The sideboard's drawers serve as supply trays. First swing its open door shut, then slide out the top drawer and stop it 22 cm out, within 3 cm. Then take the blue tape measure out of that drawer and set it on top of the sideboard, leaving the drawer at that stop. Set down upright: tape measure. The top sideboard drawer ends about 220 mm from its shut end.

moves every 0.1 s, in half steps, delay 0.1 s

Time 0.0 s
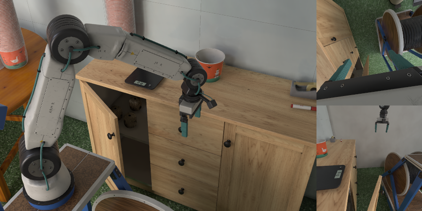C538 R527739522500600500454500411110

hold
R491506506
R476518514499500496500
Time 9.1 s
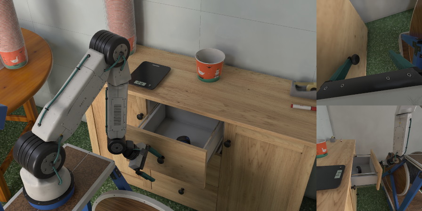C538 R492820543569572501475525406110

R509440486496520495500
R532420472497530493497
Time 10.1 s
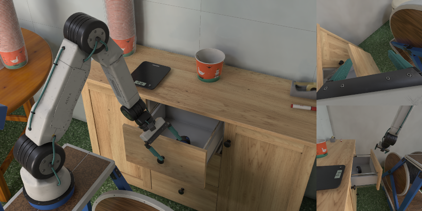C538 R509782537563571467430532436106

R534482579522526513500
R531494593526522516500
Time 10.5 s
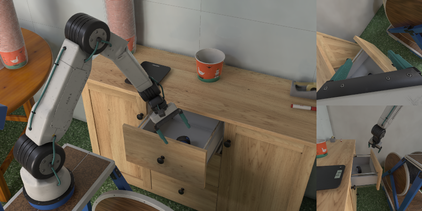C538 R517779555548582470416533456102

R528502601530514516500
R526502597530514516500
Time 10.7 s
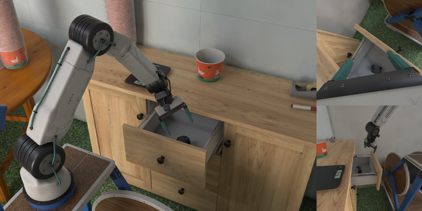C538 R520779566541588476412532465101

R522506588531512518500
R520510576531512518500
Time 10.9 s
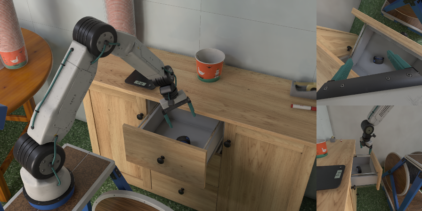C538 R523779577534593484408529473101

R516518561532514520500
R508526546530514520500
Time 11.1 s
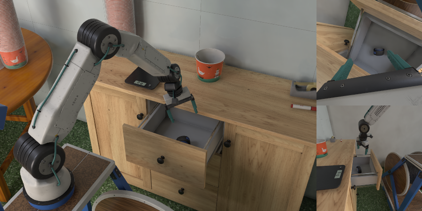C538 R525781585527596494405526481101

R504532531528514521500
R500536522526516522500
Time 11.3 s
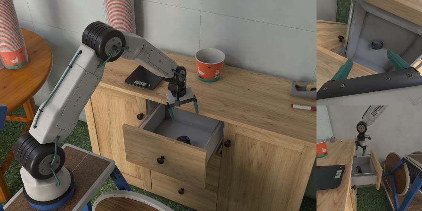C538 R525784590519598503403519489101

R499540513526516522500
R498546512525518520500
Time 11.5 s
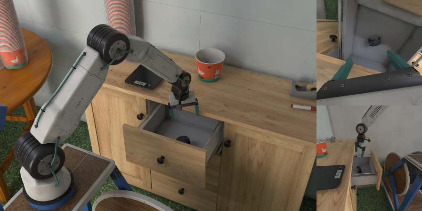C538 R525788592511599512401512496101

R497560508522516517500
R498576505518514512500
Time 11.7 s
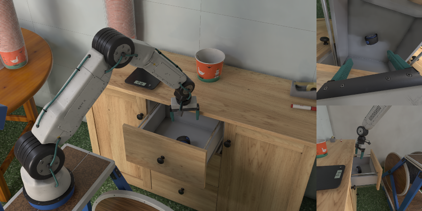C538 R525793593505598520400505504101

R499576503511508506500
R500566500
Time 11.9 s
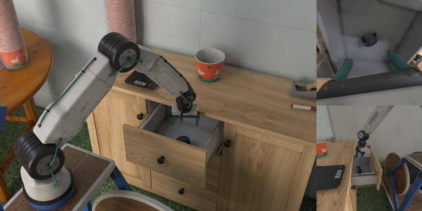C538 R525802594503597526400500509101

R500548500
R500530500
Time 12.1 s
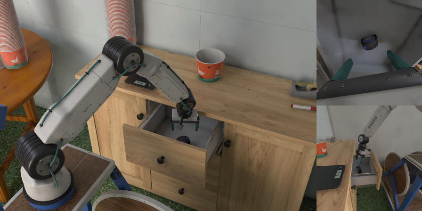C538 R525809594502596527400500509101

R500514500
hold
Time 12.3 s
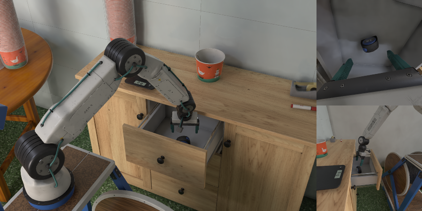C538 R525812594502596527400500509101

hold
hold
R496520500498500501495
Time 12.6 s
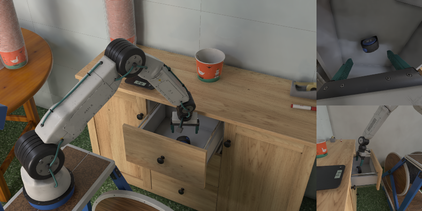C538 R525812594502596527400500508101

R492540501498500501493
R492554501
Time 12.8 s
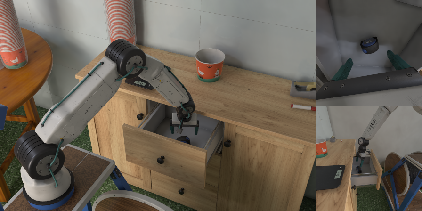C538 R525815594502597526400500509101

R494560500497502499500
R496562500
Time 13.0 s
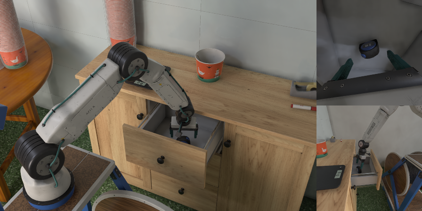C538 R524821594502597525400500509095

R498558501500500500500
R502544499
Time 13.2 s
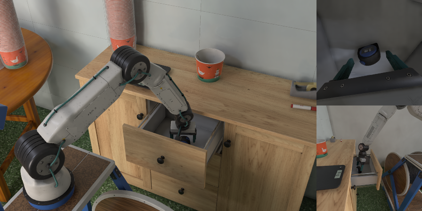C538 R523828594502597525400500509094

R500528500
R500512500
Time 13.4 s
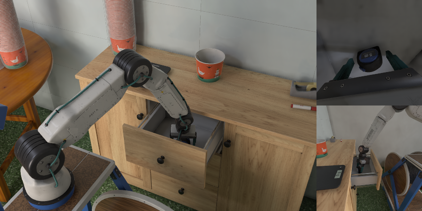C538 R524832594502597525400500509094

hold
hold
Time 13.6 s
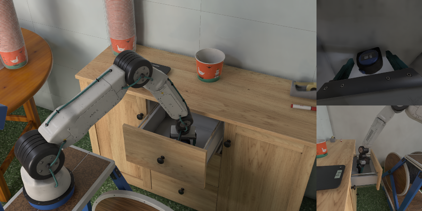C538 R524833594502597525400500509094

R499500498500500500460
R500500500500500500460
R500500500500500500460
hold
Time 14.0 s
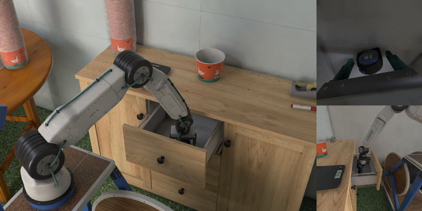C538 R524833594502597525400500509094

R500498500500500500460
R500498500500500500490
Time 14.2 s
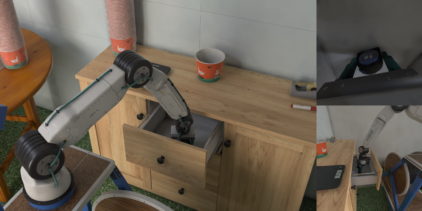C538 R523833594502597525400500509073

R500498500500500500490
R500498500500500500490
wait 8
R500478500
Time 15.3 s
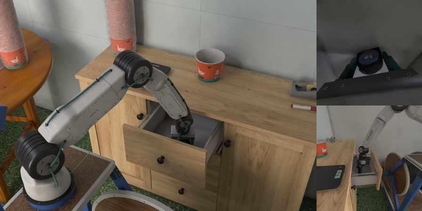C538 R523833594502597525400500509073

R500456500
R502430499
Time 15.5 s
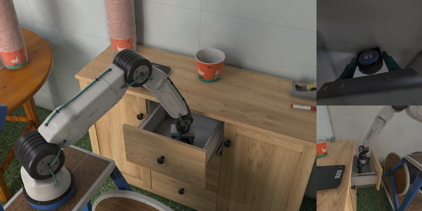C538 R523830594502597525400500509073

R499410498
R500398500
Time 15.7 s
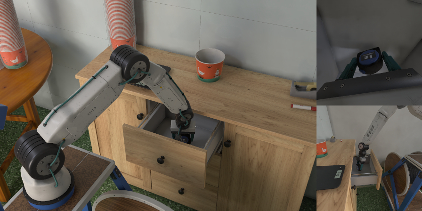C538 R524822594502597525400500509073

R500398500
R500396500
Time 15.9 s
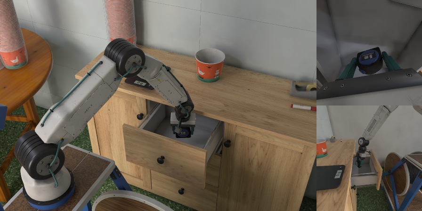C538 R523811594502597525400500509073

R500394500
R500396500
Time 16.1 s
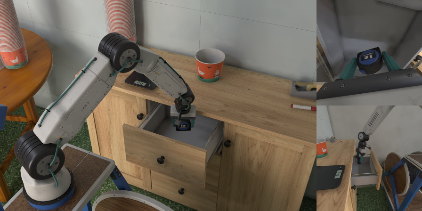C538 R523799594502597525400500509073

R500396500
R500396500
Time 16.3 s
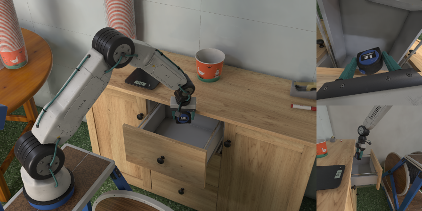C538 R523788594502597525400500509073

R503396503
R509404516
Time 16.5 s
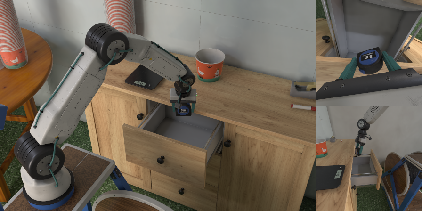C538 R523776594502597525400500509073

R517416532
R529450557
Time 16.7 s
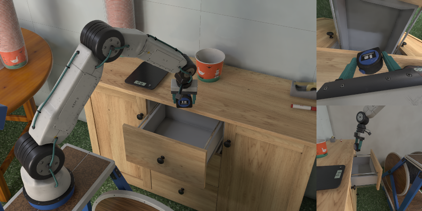C538 R525766596502597525400500509073

R541484581
R545500592
